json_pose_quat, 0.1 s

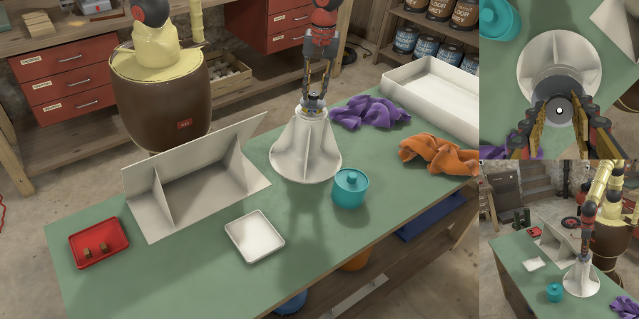R 563 289 1048, 0 0 -100, -70 -71 0, 31. Camera 1241 -362 1637, -63 36 -68, 51 86 -2
{"arm": {"position": [0.563, 0.289, 1.048], "rotation": [0.000, -0.925, 0.381, 0.001], "gripper": 0.031}}

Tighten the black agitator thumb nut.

{"arm": {"position": [0.562, 0.289, 1.048], "rotation": [0.000, -0.813, 0.583, 0.001], "gripper": 0.000}}
